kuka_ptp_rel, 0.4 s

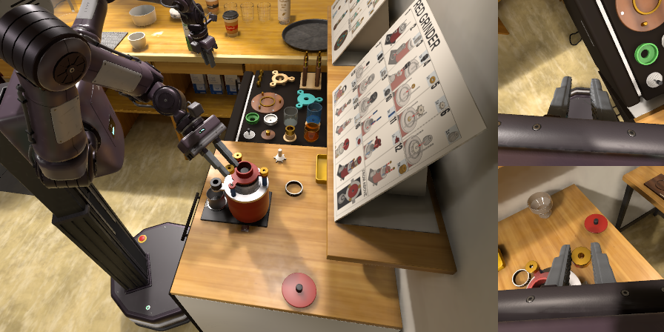R joints 161 15 -136 138 -82 12 57, 410 -282 295, 44 -66 -61, -83 -56 0, 24. L joints 142 59 -140 105 -77 14 -22, 487 371 196, 15 8 -99, 50 -87 1, 23. Torso joints 772. Base. Camera 356 -767 856, 14 64 -76, 95 -29 -7

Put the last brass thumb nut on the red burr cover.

R: PTP_REL {A1 -7.96, A2 -9.92, A3 0.18, A4 -0.75, A5 4.57, A6 -1.99, A7 12.45}
R: GRIP(0.0)
L: PTP_REL {A1 0.10, A2 -0.06, A3 0.10, A4 0.29, A5 -0.10, A6 -0.03, A7 0.31}
